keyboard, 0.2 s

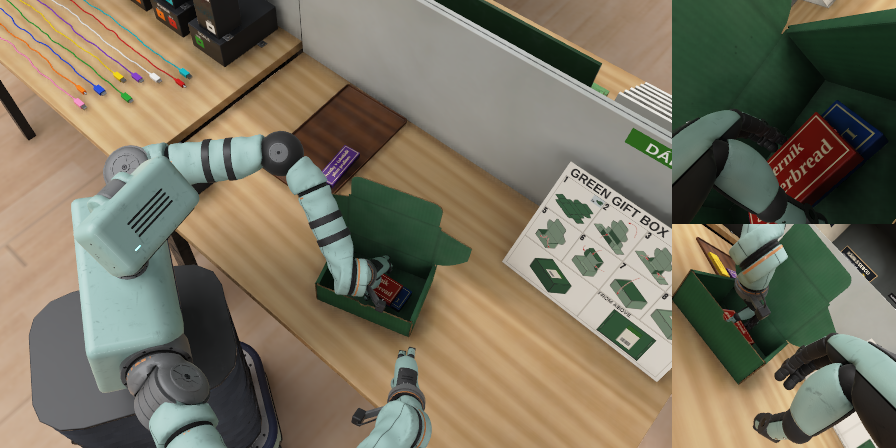R 117 1192 389, 5 97 25, 21 -26 94, 36, tips 13 15 104, 17 63 105, 4 64 105. L 85 1325 650, 0 100 0, -57 0 -82, 75, tips 12 4 104, 18 -82 106, 3 -84 105. Base. Camera 1356, -1 85 52, 100 1 0

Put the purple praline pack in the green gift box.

L> r2
